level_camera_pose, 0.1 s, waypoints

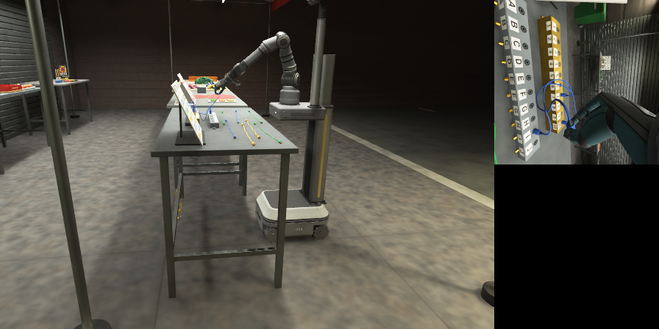R -188 199 2150, -25 77 58, -92 0 -39, 3, tips 14 28 104, 13 50 105, 6 38 54. Base. Camera 1203, 1 31 95, 100 -2 0
R453550787475577558408500461003t500500500i500500500m500500500 B500500500

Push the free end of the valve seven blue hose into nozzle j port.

R447546798475585547405489470001t500509497i501493498 B500501500
